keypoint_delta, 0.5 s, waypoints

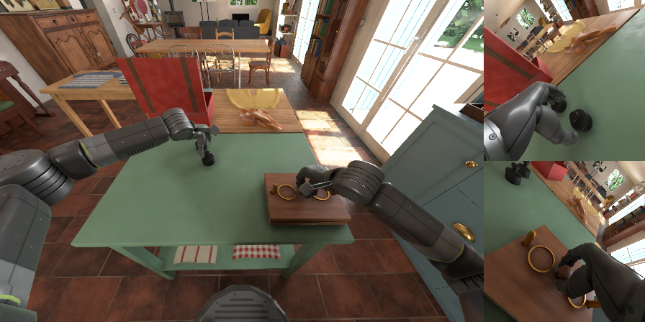R 214 463 318, 2 100 5, -19 -5 98, 22, tips 15 28 124, 24 65 125, 7 65 126, -10 42 56, -22 42 51. L -151 433 513, 1 99 10, -13 11 -99, 77, tips 14 -1 124, 21 -93 126, 4 -92 125, -12 -93 121, -28 -93 108. Base. Head 0 40. Camera 530, 0 71 70, 100 0 0

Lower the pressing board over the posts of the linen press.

R499499500507502470495499530t500484500i500516500m500517499r500498506l500499504 L500500500t500500500i500500500m500500500l500499500 B500500500
